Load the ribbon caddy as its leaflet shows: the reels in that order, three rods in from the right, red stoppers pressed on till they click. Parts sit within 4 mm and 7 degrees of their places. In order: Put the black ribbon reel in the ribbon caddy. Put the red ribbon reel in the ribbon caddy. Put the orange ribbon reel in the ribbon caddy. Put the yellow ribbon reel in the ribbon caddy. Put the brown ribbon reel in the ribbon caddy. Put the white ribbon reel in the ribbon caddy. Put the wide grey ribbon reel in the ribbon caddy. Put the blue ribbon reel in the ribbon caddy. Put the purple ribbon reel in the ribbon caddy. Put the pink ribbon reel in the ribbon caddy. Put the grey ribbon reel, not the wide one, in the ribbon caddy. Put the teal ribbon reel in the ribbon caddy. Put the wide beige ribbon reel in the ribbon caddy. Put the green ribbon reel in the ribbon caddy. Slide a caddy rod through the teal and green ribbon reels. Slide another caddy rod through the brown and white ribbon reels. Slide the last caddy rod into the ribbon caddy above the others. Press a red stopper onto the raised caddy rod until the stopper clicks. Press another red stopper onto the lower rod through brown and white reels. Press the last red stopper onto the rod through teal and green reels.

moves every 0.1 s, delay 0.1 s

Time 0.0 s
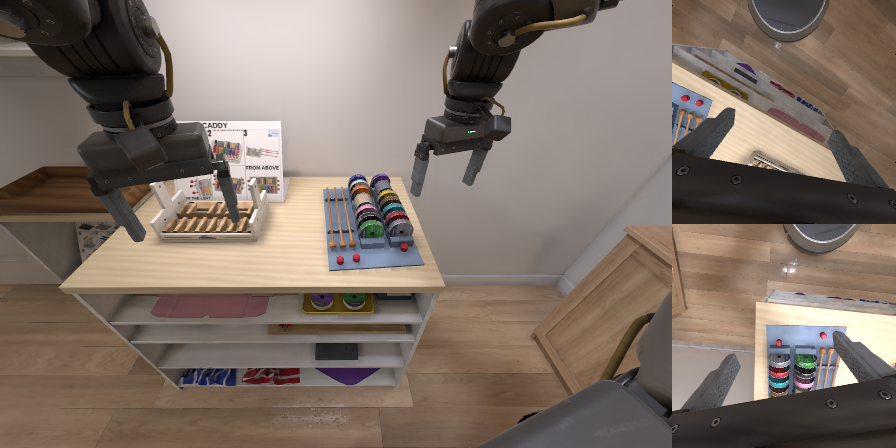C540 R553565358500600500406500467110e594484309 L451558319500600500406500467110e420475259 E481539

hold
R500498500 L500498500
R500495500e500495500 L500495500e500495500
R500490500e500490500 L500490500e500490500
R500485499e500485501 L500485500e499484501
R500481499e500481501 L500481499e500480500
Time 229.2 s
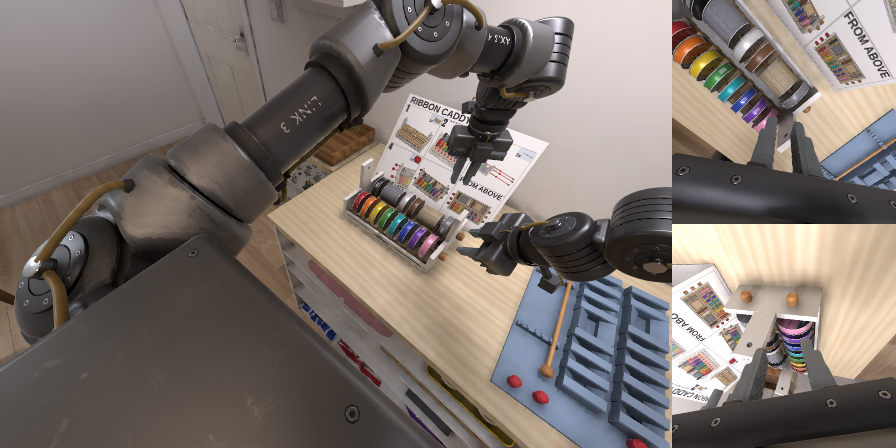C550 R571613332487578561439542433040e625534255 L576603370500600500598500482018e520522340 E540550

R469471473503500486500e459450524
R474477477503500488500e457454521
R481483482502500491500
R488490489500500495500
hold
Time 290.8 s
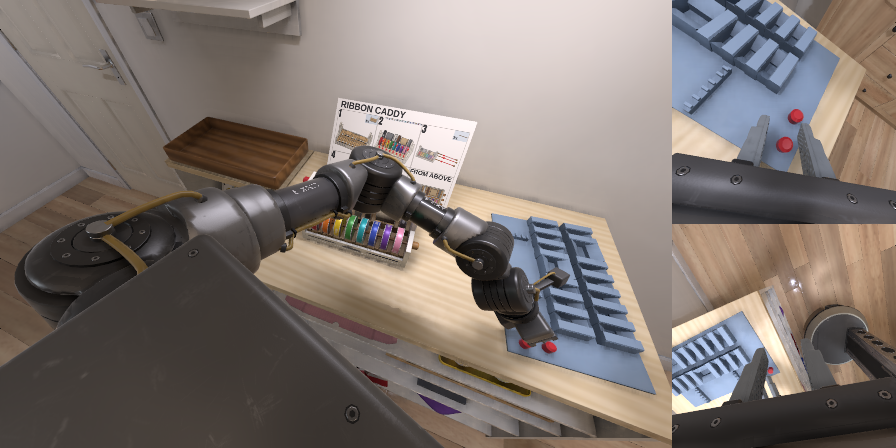C550 R644580239500600500449500414040e634503179 L613642294570571494502489401035e519579342 E540550

L517506489506503499500
L507503496
L501500500500500500500
hold
hold
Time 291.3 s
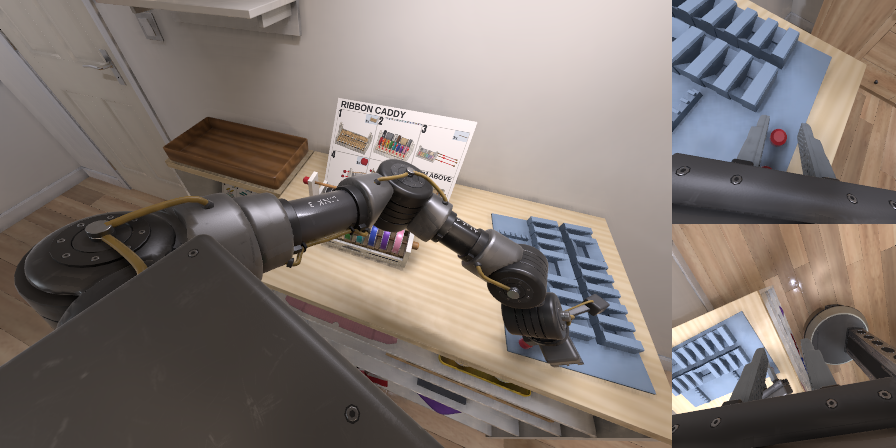C550 R644580239500600500449500414040e634503179 L622645289570571497496500400035e527579333 E540550

L500500500
hold
L500504500
L500511500
L500516500501500499500
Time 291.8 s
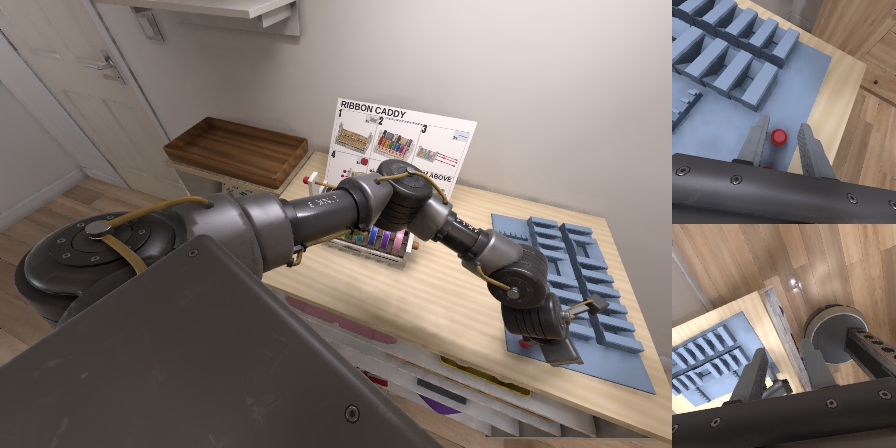C550 R644580239500600500449500414040e634503179 L622646289570571497496499400035e527580333 E540550

L500518500
L500515500
L499511500
L499506500
hold
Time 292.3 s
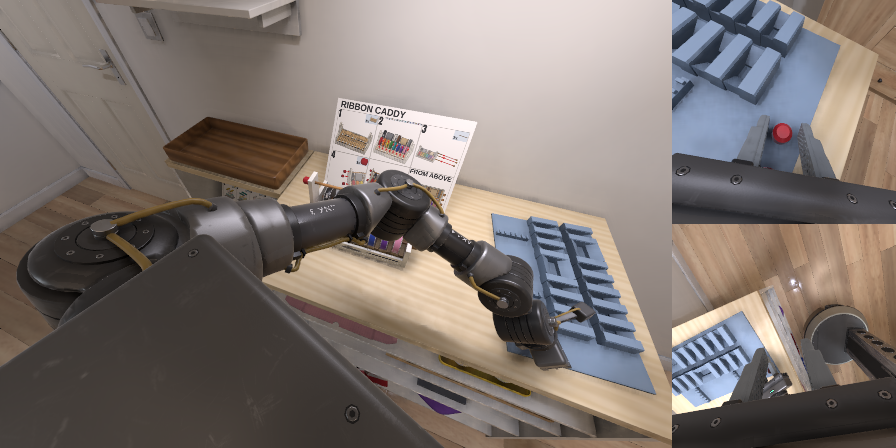C550 R644580239500600500449500414040e634503179 L622654289571570498496500400035e527584331 E540550

hold
L500500500500500500477
hold
hold
hold
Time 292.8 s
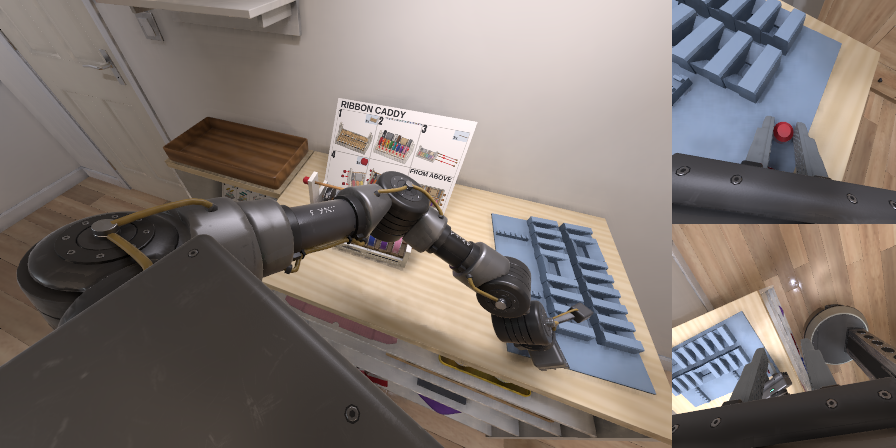C550 R644580239500600500449500414040e634503179 L622654289571570498496500400022e527584331 E540550

R499501502500499500496
R495505510502499500500
R489510520505498499500
R483516532508498499500
R478521542510497499500 L500498500
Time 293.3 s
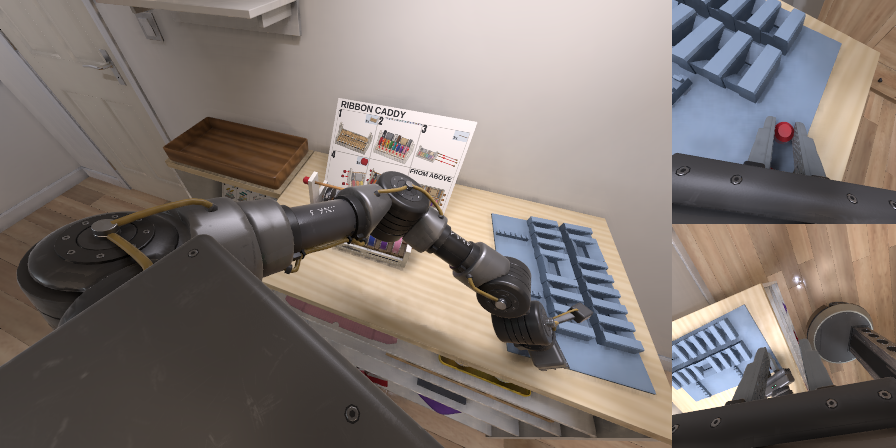C550 R641583245501600504451504413036e634504181 L622654289571570498496500400021e527584331 E540550

R475524548511496499500 L500489500
R474525550512496499500e512519526 L499479501499500500500
R474524550512496499500e511519528 L498473502496497501500
R474524549513496499500e508516530 L495473504493493501500e497487510
R474524550513496499500 L488473510489489501500e490490517
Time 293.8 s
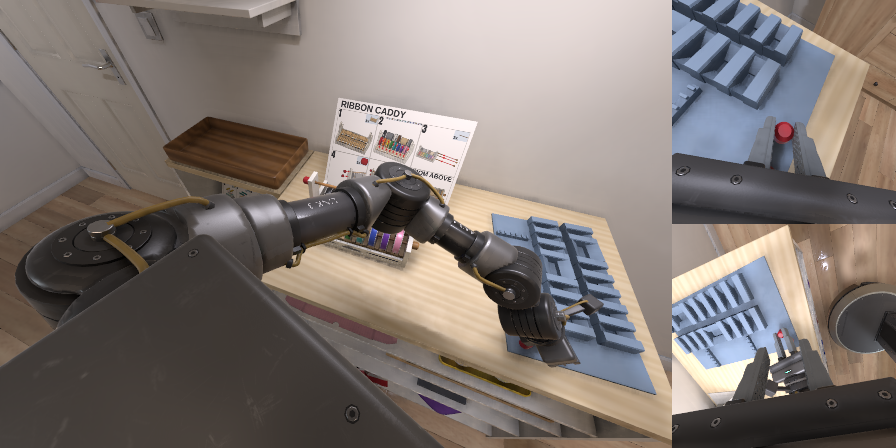C550 R629595268502597523457521412036e639511193 L621645289571571497499497400021e526581333 E540550

R474524550512496499500 L478475517487487501500
R474524550512496499500 L468478526486487501500
R473524551512496499500 L461480532486487501500
R474524550512497498500e500521540 L457484535487488501500
R474523549513497498500e498522539 L455486536489489501500
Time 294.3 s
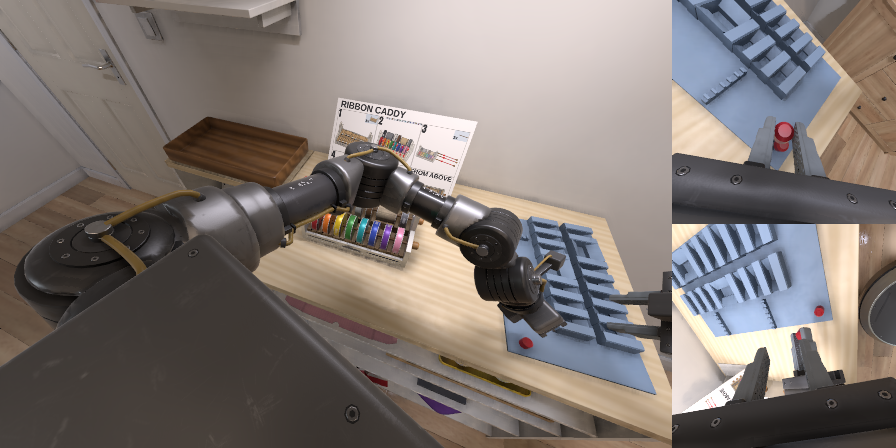C550 R616607293502591542463539416036e641520212 L607634300571571496521475405021e515578346 E540550

R474523549513496499500e496526539 L454488537488489501500
R474523549512496499500e495529538 L454490537487488501500
R474524549512496498500e493532538 L454491537486487501500
R474524549512496498500e491535537 L455491537486487501500
R474523549513496498500e490538534 L454491537486487502500
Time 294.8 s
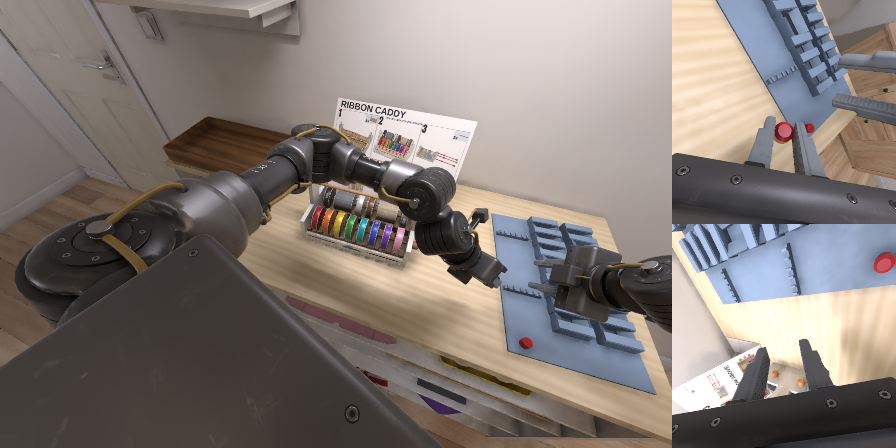C550 R603619318501581559470556423036e639533232 L585627319571571496540456420021e491577362 E540550

R474523549513496499500e487537534 L454491537486487502500
R474523549512496499500 L454491536486487501500
R474523549512496498500 L454490536486487501500
R474523549513496498500 L454490537486487501500
R474523548513496498500e477541527 L454490537486487501500e439486502
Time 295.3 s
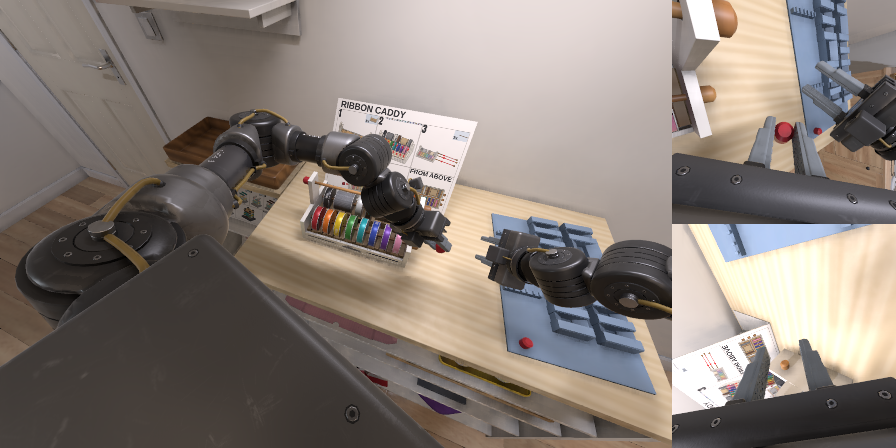C550 R590631343498567574476572434036e632551249 L561623338570571495557440444021e461574370 E540550

R475523547512497498500e472538528 L455490536486487501500
R475523547512497498500e468538528 L455490536486487501500
R475521546512496499500e466537525 L455490536486487501500
R476519541511496499500 L454491537486487501500
R479513531508497499500 L455489537486487501500
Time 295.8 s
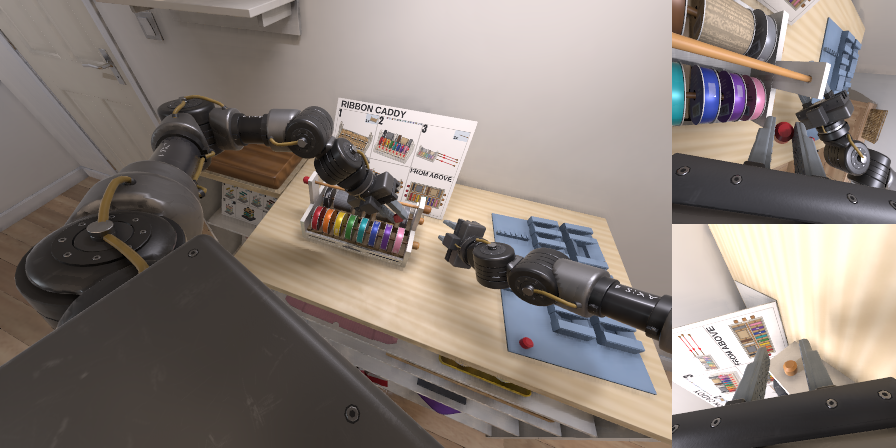C550 R576643368493550586481584450036e614574265 L536617358570571494568430478021e426566367 E540550

R481508520505499499500 L455490537486487501500
R485502511 L455489535487487501500
R487501506 L455490535487487501500
R490499504 L455490537486487501500
R490500504 L455490537486487501500
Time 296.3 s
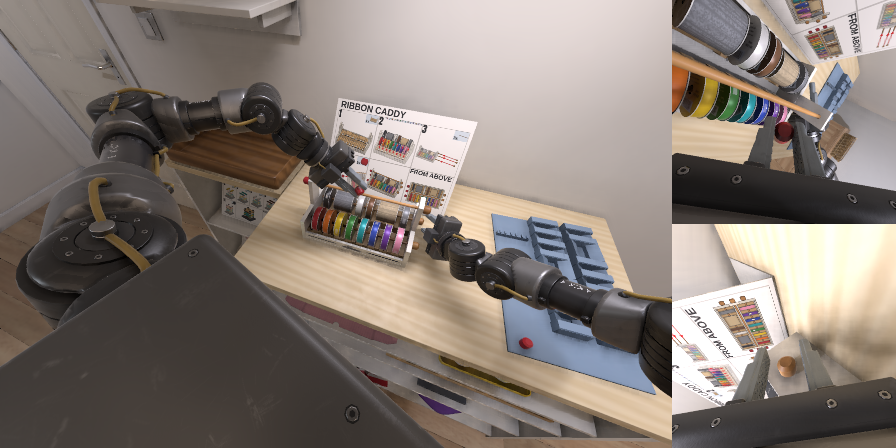C550 R568646375493546588483587453036e607579269 L515612375571570493570430508021e409561361 E540550

R492500504 L455490537487487501500
R493500502500500500476 L455491537487487501500
R496500501 L456494536487487502500
L457498535486487502500
L460505532486486501500
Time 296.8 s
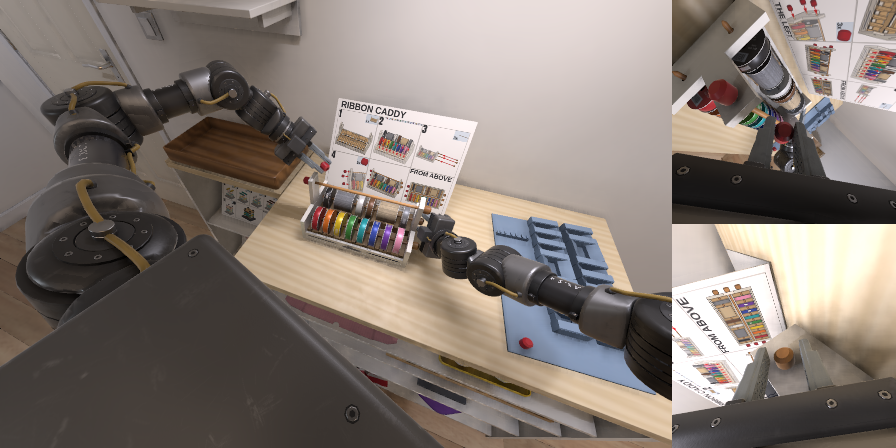C550 R565645376493546588483587453022e604580271 L490608396571570493565438543021e398557354 E540550

L466510527486487501500
L480509516491491501500
hold
L500500500
hold
